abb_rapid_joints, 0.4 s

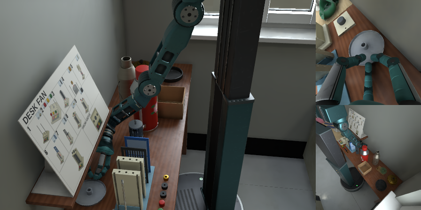R joints 6 19 34 86 -85 29, 485 166 39, 37 65 -66, 21 -75 -62, 14, tips 0 -16 153, 13 8 152, -13 8 152. Torso joints 767. Base. Camera 353 1135 1094, -11 -79 -60, -99 16 -3
MoveAbsJ [6.3,19.5,34.0,86.4,-84.6,28.7], vmax, fine, tool0;
g_MoveTo 14.4;
Set_thumb [0.0,-15.8,152.8];
Set_index [13.2,7.6,152.2];
Set_middle [-13.3,7.7,152.1];
Set_torso [767.0];
Set_base [0.0,0.0,0.0];

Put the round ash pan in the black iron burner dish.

MoveAbsJ [2.9,19.6,33.6,91.8,-76.6,32.9], vmax, fine, tool0;
g_MoveTo 14.6;
Set_thumb [0.0,-15.9,152.8];
Set_index [13.5,7.8,152.3];
Set_middle [-13.6,7.8,152.3];
Set_base [-0.1,0.0,0.0];
